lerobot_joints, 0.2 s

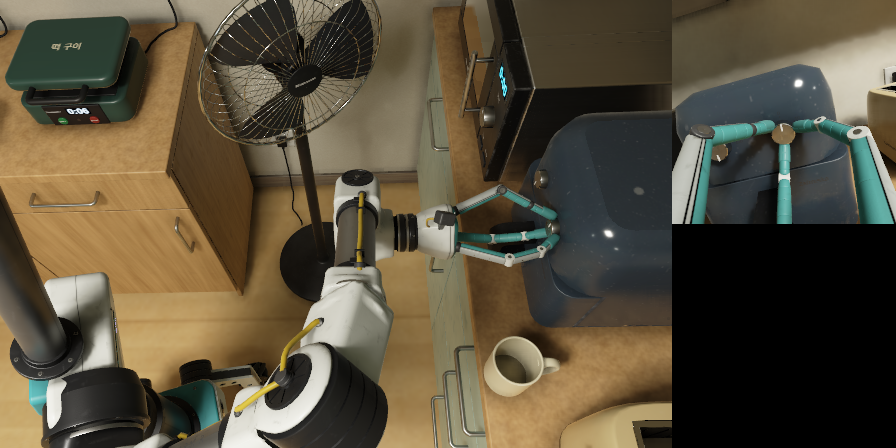R joints 147 7 -123 99 -142 88 71, 824 -37 1049, 96 -29 0, -21 -68 -71, 24, tips 0 -20 198, 16 9 198, -15 9 198. Torso joints 139. Camera 438 -330 1775, 9 49 -87, 96 -29 -6
{"j1.pos": 146.8, "j2.pos": 7.3, "j3.pos": -122.5, "j4.pos": 99.2, "j5.pos": -142.3, "j6.pos": 88.2, "j7.pos": 71.3, "grip.pos": 14, "thumb_x.pos": 0.0, "thumb_y.pos": -19.8, "thumb_z.pos": 198.0, "index_x.pos": 15.8, "index_y.pos": 9.3, "index_z.pos": 197.8, "middle_x.pos": -14.9, "middle_y.pos": 9.3, "middle_z.pos": 198.2, "t1.pos": 138.6}

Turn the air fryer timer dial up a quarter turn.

{"j1.pos": 143.1, "j2.pos": 10.3, "j3.pos": -117.4, "j4.pos": 99.9, "j5.pos": -145.9, "j6.pos": 90.9, "j7.pos": 87.9, "grip.pos": 5, "thumb_x.pos": 0.0, "thumb_y.pos": -0.4, "thumb_z.pos": 191.6, "index_x.pos": -8.2, "index_y.pos": -4.5, "index_z.pos": 188.0, "middle_x.pos": 9.8, "middle_y.pos": -5.4, "middle_z.pos": 187.5, "t1.pos": 138.4}
